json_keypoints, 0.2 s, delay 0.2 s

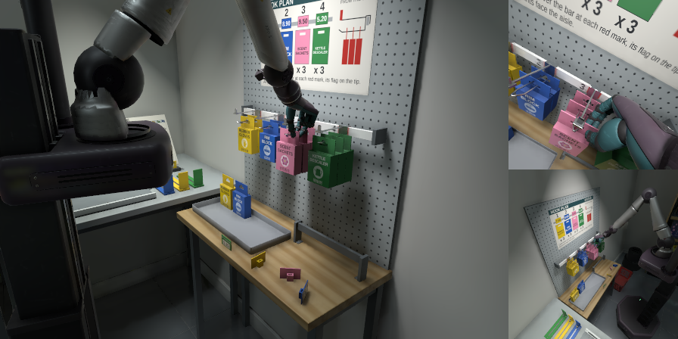R 562 229 394, 3 25 -97, 95 30 11, 5, tips 15 37 124, 24 57 125, 7 58 126, -10 41 60, -22 40 54. Base. Camera 84 -668 606, 34 89 -31, 93 -35 0
{"arm": {"points": [558.1, 199.4, 510.4, 549.6, 225.7, 392.9, 573.8, 233.3, 395.7], "thumb": [14.9, 36.9, 124.3], "index": [23.7, 56.8, 125.2], "middle": [7.0, 57.9, 125.7], "ring": [-10.3, 41.4, 59.8], "little": [-22.0, 40.2, 54.1]}, "base": [0.0, 0.0, 0.000]}

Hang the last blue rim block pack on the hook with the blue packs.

{"arm": {"points": [542.7, 185.6, 547.2, 533.9, 211.7, 429.6, 559.5, 219.6, 432.5], "thumb": [15.0, 35.6, 124.3], "index": [23.7, 57.8, 125.2], "middle": [6.8, 58.0, 125.8], "ring": [-10.3, 40.4, 64.8], "little": [-21.5, 39.4, 58.1]}, "base": [-0.1, 0.1, 0.000]}
